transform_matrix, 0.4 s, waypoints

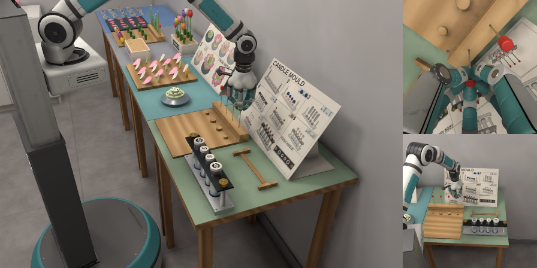R 585 -316 131, 0 0 -100, 89 -45 0, 8, tips 0 -11 147, 11 -3 147, 7 10 147, -7 11 148, -12 -3 146. Camera -177 -1219 799, 45 69 -56, 84 -54 0
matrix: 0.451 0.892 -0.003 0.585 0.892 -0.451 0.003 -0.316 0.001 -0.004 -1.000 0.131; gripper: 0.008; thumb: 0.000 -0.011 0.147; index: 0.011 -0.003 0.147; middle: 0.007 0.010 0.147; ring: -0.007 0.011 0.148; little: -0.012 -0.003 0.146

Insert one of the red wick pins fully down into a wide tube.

matrix: 0.464 0.886 -0.002 0.584 0.886 -0.464 -0.002 -0.317 -0.003 -0.001 -1.000 0.170; gripper: 0.000; thumb: 0.000 -0.001 0.142; index: -0.003 0.001 0.139; middle: -0.001 -0.001 0.138; ring: 0.002 -0.003 0.139; little: 0.000 0.000 0.139
